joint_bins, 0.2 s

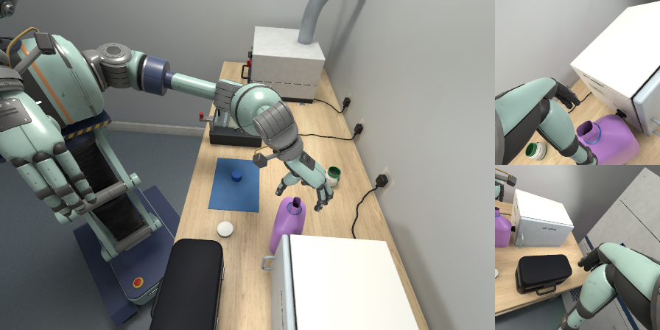R joints 113 18 -74 110 -99 105 -92, 454 10 398, 0 0 -100, 100 0 0, 96, tips 15 -12 123, 21 106 124, 4 106 125, -13 107 122. L joints 73 45 -50 81 43 -91 50, 677 379 233, -1 -1 -100, -88 -47 1, 86, tips 15 5 124, 24 -94 126, 6 -98 125, -10 -40 66. Torso joints 324. Camera 804 54 697, -47 48 -74, 67 74 5

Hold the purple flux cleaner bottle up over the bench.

128 128 128 128 128 128 128 255 128 128 128 128 128 128 128 128 128 128 128 128 122 129 128 129 126 133 130 179 128 122 128 128 133 128 128 134 128 128 128 128 128
